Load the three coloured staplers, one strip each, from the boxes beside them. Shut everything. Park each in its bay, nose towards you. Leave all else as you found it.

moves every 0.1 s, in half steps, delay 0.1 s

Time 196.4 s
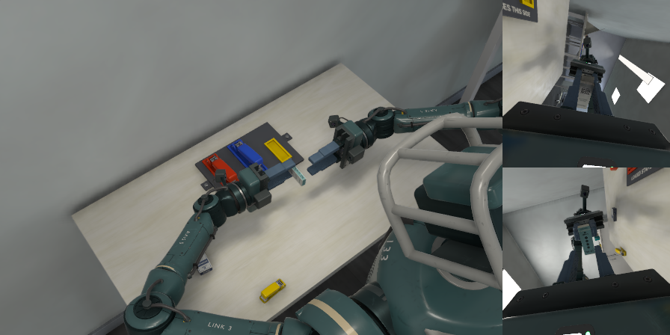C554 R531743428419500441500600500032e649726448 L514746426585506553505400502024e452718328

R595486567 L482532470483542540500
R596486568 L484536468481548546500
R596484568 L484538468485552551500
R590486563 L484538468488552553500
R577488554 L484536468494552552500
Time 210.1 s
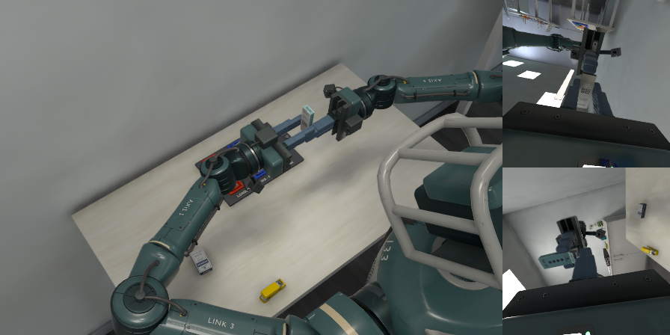C554 R522716424419500441500600500000e642709452 L522705427581499559441496581024e452696325

R500492500 L501486498
R499570502 L500566500
R498666503 L498662503
R499732502e477616491 L499728502
R501632498e488562493 L501630498
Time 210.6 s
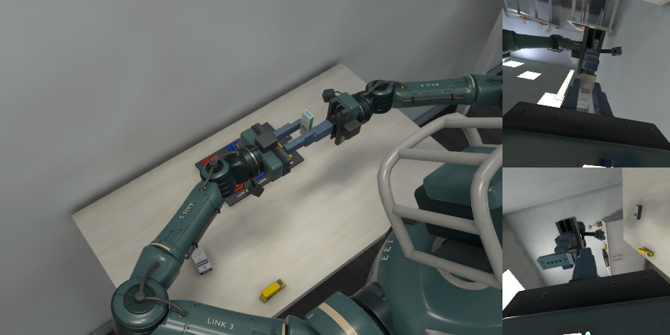C554 R521733424419500441500600500000e639723452 L522721427581499559441496581024e451711327

R501424498e509456504 L501426498
R502304497 L501306498
R504360495 L502362497
R498450503502500501500 L499450502500500503500
R494500508510500507500 L498500503510500507500
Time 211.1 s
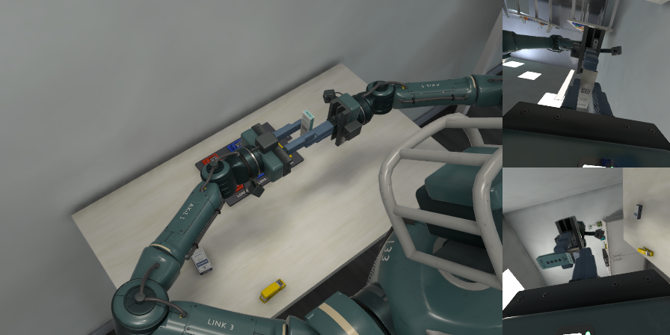C554 R522718424419500441500600501000e641711452 L522707427581499559441496581024e451698325

R491522513523500517500 L498520503524500515500
R485538521537500527500 L495540506538500526500
R478548531552500538500 L493552510553500536500
R473550537566500546500 L492558511566500546500
R473546537574500552500 L492560511574500552500e502558507
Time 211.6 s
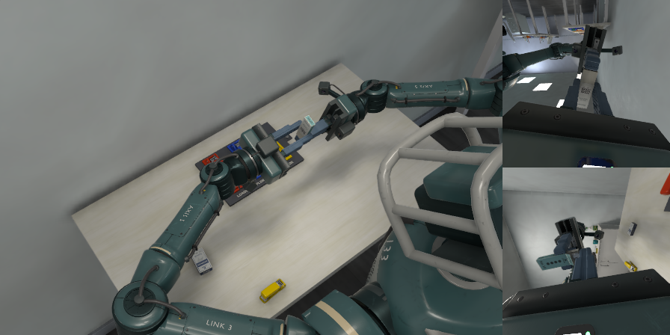C554 R518725429419500441477592531000e636721453 L521715429581499559446458573024e451709327

R475538534579500555500 L493562510579500555500
R482530529576500556500e475536497 L497558508577500554500
R485524521571500552500e481532496 L498552506572500550500
R489516515566500546500 L496544505563500546500
R494508508553500536500 L498532503552500538500
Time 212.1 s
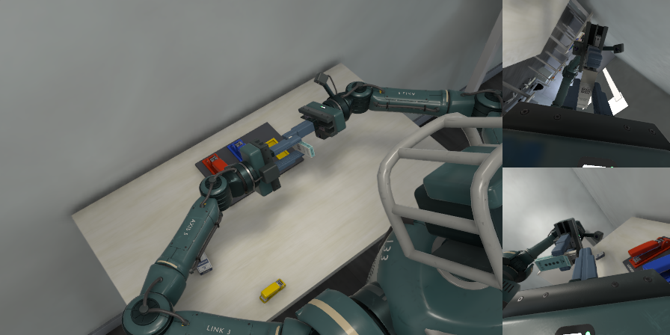C554 R512734436419500441445535576000e630730452 L520730431581499558481405525024e453724328

R496504505537500527500 L500522500539500528500
R499502502523500517500 L500514500525500516500
R501500498513500509500 L500508500511500508500
L500502500505500504500
R500500500
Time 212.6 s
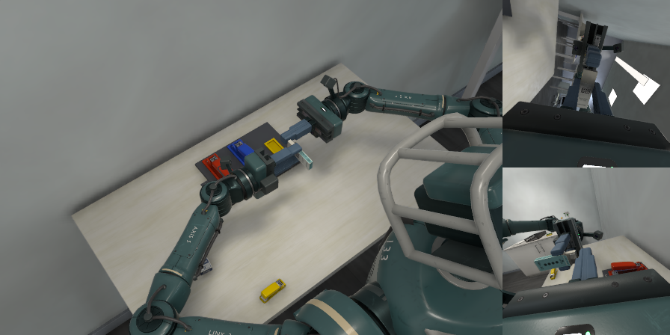C554 R512735437419500441441503581000e630733451 L519734431581500558500400500024e454728327

hold
hold
R504500495
R506500492
R507500490
